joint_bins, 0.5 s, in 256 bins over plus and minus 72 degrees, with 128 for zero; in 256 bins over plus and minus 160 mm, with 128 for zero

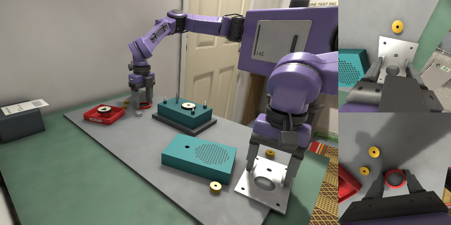R joints 101 43 64 86 -55 -86 -41, 573 -242 24, 0 0 -100, -96 -27 0, 57. L joints 103 59 64 106 -61 -88 -85, 497 270 28, 0 0 -100, -41 91 0, 67. Torso joints 723. Base. Camera 866 448 325, -47 -78 -42, -86 51 2

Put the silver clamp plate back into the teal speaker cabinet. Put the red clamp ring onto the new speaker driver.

142 124 132 137 141 114 145 139 143 129 126 130 142 117 157 154 128 128 128 128
